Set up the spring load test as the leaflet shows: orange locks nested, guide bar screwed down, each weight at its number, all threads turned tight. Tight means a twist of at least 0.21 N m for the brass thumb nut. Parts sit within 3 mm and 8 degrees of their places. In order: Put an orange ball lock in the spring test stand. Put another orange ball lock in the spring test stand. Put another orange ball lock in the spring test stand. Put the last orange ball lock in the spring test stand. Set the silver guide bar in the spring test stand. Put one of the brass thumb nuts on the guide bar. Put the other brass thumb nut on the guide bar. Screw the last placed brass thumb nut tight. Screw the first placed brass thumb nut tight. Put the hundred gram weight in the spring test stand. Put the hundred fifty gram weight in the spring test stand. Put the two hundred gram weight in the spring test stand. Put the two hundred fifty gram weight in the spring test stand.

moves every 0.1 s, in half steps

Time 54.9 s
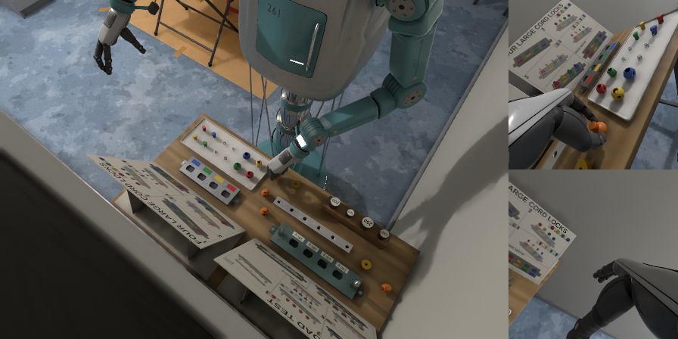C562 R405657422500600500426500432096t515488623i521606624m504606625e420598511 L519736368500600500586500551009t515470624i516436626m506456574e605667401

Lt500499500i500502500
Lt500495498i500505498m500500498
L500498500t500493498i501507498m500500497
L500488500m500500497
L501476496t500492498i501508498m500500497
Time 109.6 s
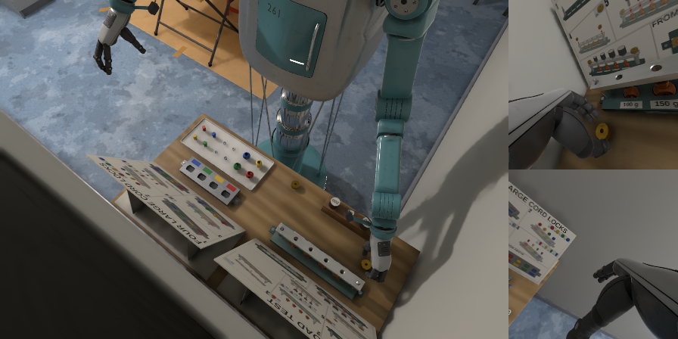C562 R405657422500600500426500432096t515488623i521606624m504606625e420598511 L583734293500600500486500599044t515483624i524424626m507424626e595668386

L499526498498500499500
L501524498
L500514500500500500500
L500504500
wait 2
Lt500495500i500506500m500506500
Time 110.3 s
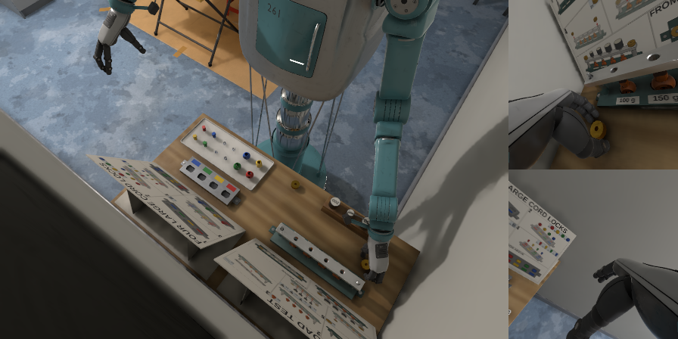C562 R405657422500600500426500432096t515488623i521606624m504606625e420598511 L583738292500600500486500599044t515483624i524424626m507424626e593668384

hold
Lt500495500i500506500m500506500
Lt500496500i500506500m500506500
Lt500496500i500506500m500506500
Lt500496500i500506500m500506500
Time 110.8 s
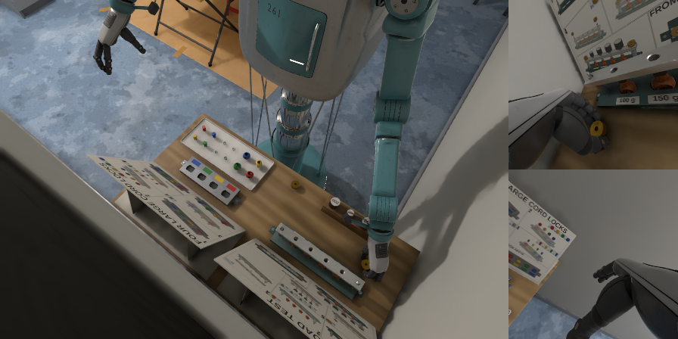C562 R405657422500600500426500432096t515488623i521606624m504606625e420598511 L583738292500600500486500599028t515476624i524433626m507433626e593668384

Lt500496500i500506500m500506500
Lt500501500i500504500m500501500
Lt500496499i500502499m500502498
Lt501491498i499503499m500504498
Lt501492499i499502499m500503499
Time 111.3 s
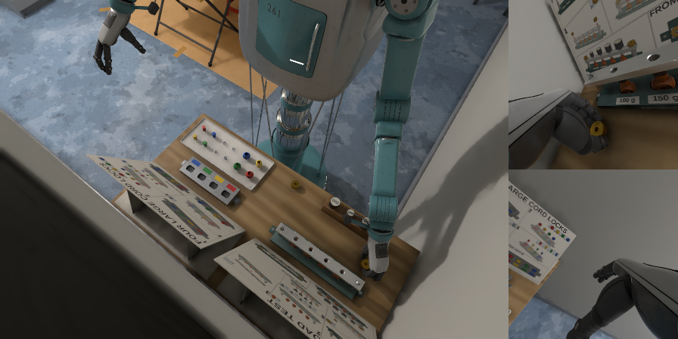C562 R405657422500600500426500432096t515488623i521606624m504606625e420598511 L583738292500600500486500599024t515476624i524437626m507436625e593668384

Lt500492499i499503499m500504499
L500494500
L500482500
L499462498
L499440498
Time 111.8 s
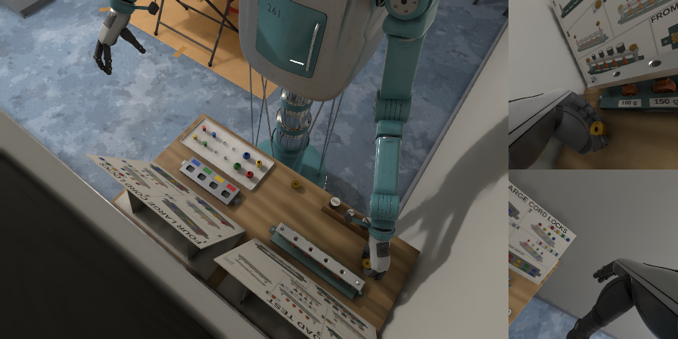C562 R405657422500600500426500432096t515488623i521606624m504606625e420598511 L582734292500600500486500599024t515475625i524437625m507436626e594668385

L494422492500502500500
L486412483t501491498i500504499
L475422467500506500500t501490498m499505498
L460448452500508500500
L456474447502508501500
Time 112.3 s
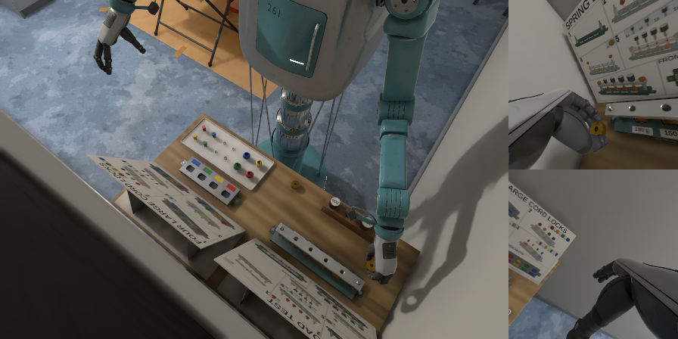C562 R405657422500600500426500432096t515488623i521606624m504606625e420598511 L577715286500600499490501600023t515475625i524437625m506436625e594666380

L458490447502508501500
L467500458500508500500
L480508477
L492510491
hold
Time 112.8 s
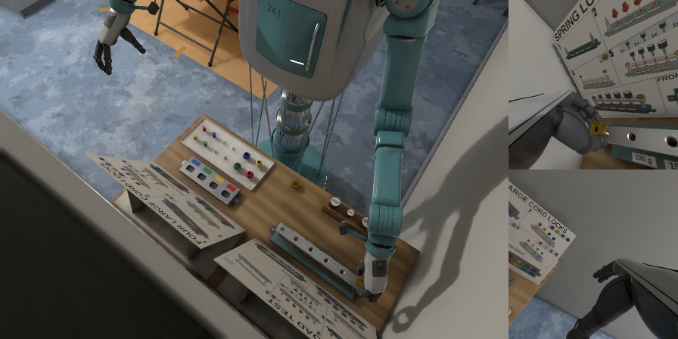C562 R405657422500600500426500432096t515488623i521606624m504606625e420598511 L570715277500600500495500600023t515475625i524437625m506436625e589664371

hold
hold
L499504502
L499506502
hold
L500502500
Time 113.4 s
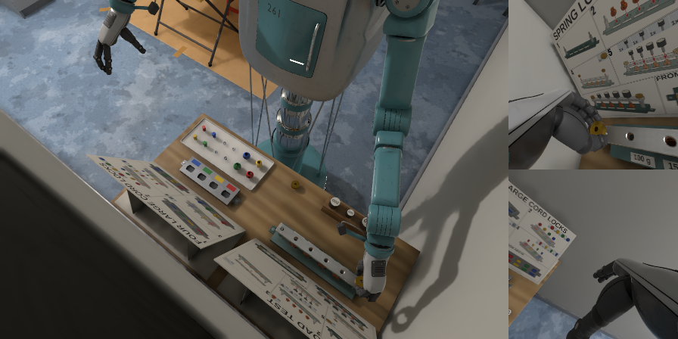C562 R405657422500600500426500432096t515488623i521606624m504606625e420598511 L570716277500600500495500600023t515475625i524437625m506436625e589664371

hold
hold
L499502498
L499506498498500499500
L500510500
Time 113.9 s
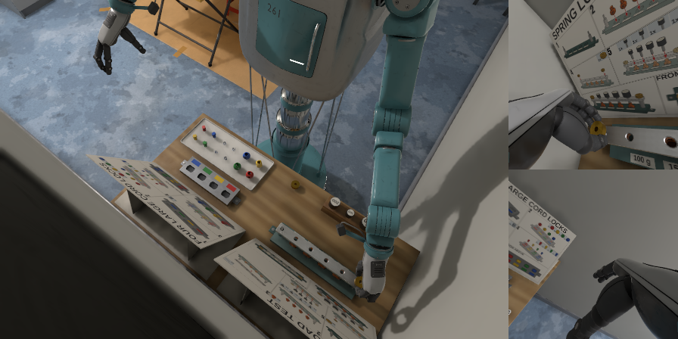C562 R405657422500600500426500432096t515488623i521606624m504606625e420598511 L570717277500600500495501600023t515475625i524437625m506436625e589664371

L500512500
L500510500
hold
hold
L500500500500538500500
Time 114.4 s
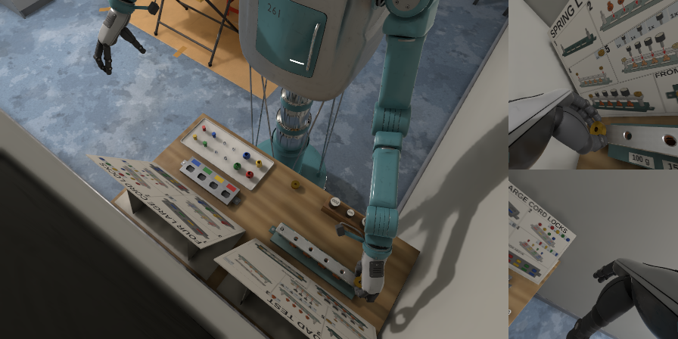C562 R405657422500600500426500432096t515488623i521606624m504606625e420598511 L570719277500600499495501600023t515475625i524437625m506436625e589664371

L498500499500578500500
L500500500500594500500
L500500500501596502500e560452447
L500500500501596502500
L500500500499590502500
